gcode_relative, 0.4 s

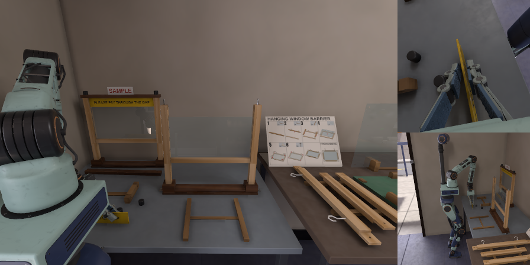R 278 -2 44, 0 -64 -77, -100 0 0, 14. Base. Camera -335 -364 582, 95 2 -30, 2 -100 -1

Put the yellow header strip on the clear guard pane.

G91 G1 X0.0 Y0.0 Z0.0 A0.0 B0.0 C0.0 S0.4
